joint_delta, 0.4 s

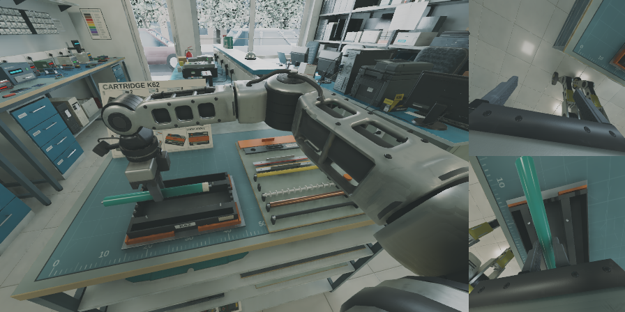R joints 97 9 -97 80 98 -85 -6, 458 18 100, 0 0 -100, 97 -23 0, 23. L joints 2 112 10 113 115 -92 25, 334 391 220, 0 0 -100, 0 -100 0, 110. Torso joints 420. Base. Head -25 37. Camera 119 -37 428, 72 -34 -60, -42 -91 0

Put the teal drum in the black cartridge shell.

R495542491550487500510477 B500500500
